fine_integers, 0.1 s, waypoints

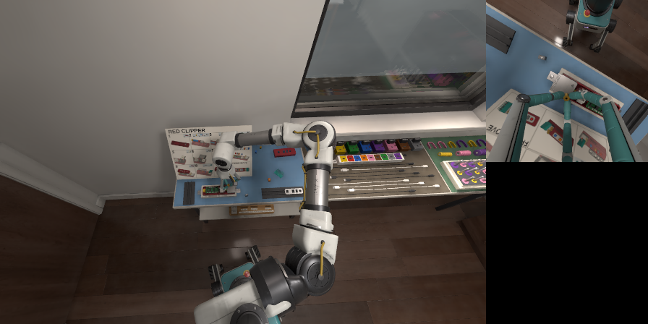R 505 -113 57, -1 0 -100, 34 94 0, 9, tips 0 -13 199, 8 6 200, -8 6 199. Base. Head -22 60. Camera 101 -32 1011, 46 -19 -87, -38 -92 0
50522,-11334,5706,-5326,-30876,-35,946,0,-1251,19934,835,644,20008,-848,592,19922,0,0,0,-3923,10491

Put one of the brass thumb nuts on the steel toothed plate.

50520,-11261,5690,-5279,-30893,-41,1163,0,-1412,19929,935,744,19908,-949,592,19822,-13,3,9,-3838,10501
